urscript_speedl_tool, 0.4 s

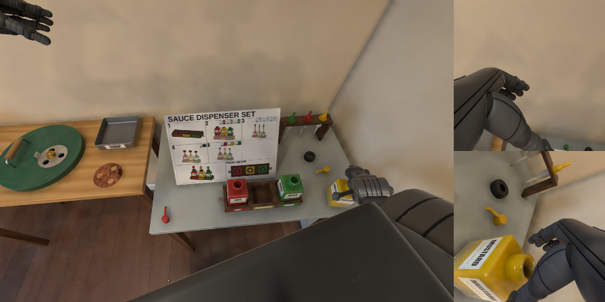R 436 635 284, 40 92 -4, 12 -1 99, 81, tips 12 -11 103, 18 85 105, 4 90 105, -10 90 102, -24 87 86. L -308 156 358, 73 58 35, 44 -2 -90, 81, tips 13 10 103, 18 -89 104, 3 -89 105, -11 -90 102, -24 -88 86. Base. Head -20 56. Camera 767, 0 83 56, 100 0 0

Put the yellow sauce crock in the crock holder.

speedl(in_tool([0.031, -0.001, 0.063, 0.02, -0.01, -0.01]), a=5) # right
rq_move(0) # right
set_thumb([0.000, 0.000, 0.000]) # right
set_index([0.000, 0.000, 0.000]) # right
set_middle([0.000, 0.000, 0.000]) # right
set_ring([0.000, 0.000, 0.000]) # right
set_little([0.000, 0.000, 0.000]) # right
speedl(in_tool([-0.001, 0.000, -0.001, 0.00, 0.00, 0.00]), a=5) # left
rq_move(0) # left
set_thumb([0.000, 0.000, 0.000]) # left
set_index([0.000, 0.000, 0.000]) # left
set_middle([0.000, 0.000, 0.000]) # left
set_ring([0.000, 0.000, 0.000]) # left
set_little([0.000, 0.000, 0.000]) # left
set_base([0.000, 0.000, 0.000])
set_head([0.00, 0.00])
